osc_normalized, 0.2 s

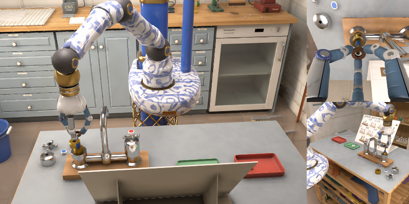R 540 -305 997, 1 -1 -100, 50 86 0, 25, tips 0 -19 146, 18 11 146, -18 11 146. Base. Camera 1412 -102 1616, -86 5 -51, 6 100 -1

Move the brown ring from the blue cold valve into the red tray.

[0.004, 0.033, 0.191, 0.003, 0.008, -0.028, 0.87, 0.000, 0.000, 0.000, 0.000, 0.000, 0.000, 0.000, 0.000, 0.000, 0.000, 0.000, 0.000]
